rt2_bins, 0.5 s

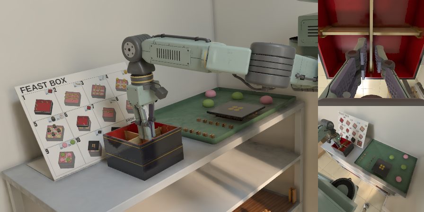R 522 409 105, 0 0 -100, 3 -100 0, 14. Base. Camera -222 1027 458, 71 -64 -28, -69 -72 -10

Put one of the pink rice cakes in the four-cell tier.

0 130 68 153 128 128 83 133 128 128 128
